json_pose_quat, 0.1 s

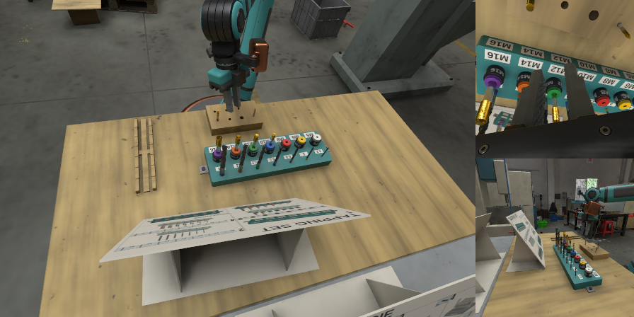R 306 -166 134, 25 9 -96, -35 94 0, 21. Camera 751 -438 627, -46 33 -83, 45 89 11
{"arm": {"position": [0.306, -0.166, 0.134], "rotation": [0.134, -0.175, 0.975, 0.024], "gripper": 0.021}}

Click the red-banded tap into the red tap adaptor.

{"arm": {"position": [0.258, -0.192, 0.121], "rotation": [0.129, -0.174, 0.976, 0.022]}}
